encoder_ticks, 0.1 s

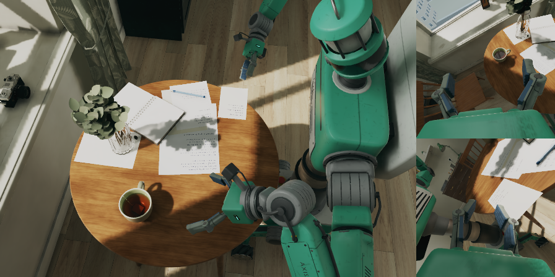R joints 142 69 -1 132 21 -33 102, 319 -237 90, 13 94 -31, 40 -33 -85, 40. L joints 162 90 67 139 -90 -82 -145, 379 401 388, 81 -10 -57, -21 -97 -12, 116. Torso joints 232. Base. Camera 316 710 1184, 8 -51 -86, -99 -16 0
3662,2829,2033,3551,2292,1676,3209,40,3892,3076,2815,3624,1021,1116,400,116,232,0,0,2048

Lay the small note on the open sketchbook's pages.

3656,2846,1983,3534,2321,1670,3236,40,3892,3075,2815,3624,1020,1116,400,116,232,0,0,2048
